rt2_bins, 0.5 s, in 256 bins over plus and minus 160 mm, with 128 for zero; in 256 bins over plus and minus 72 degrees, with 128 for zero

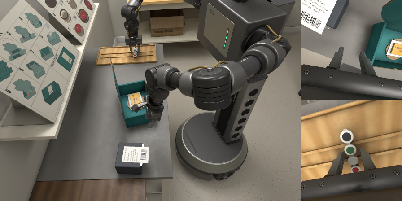R 416 -509 29, 0 0 -100, -95 31 0, 41. L 538 183 142, 20 -9 -98, -9 -99 8, 40. Base. Camera 677 764 943, -17 -65 -74, -95 32 -6

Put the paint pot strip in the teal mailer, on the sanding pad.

0 128 128 127 128 128 128 181 128 128 128 128 128 128 162 128 128 128
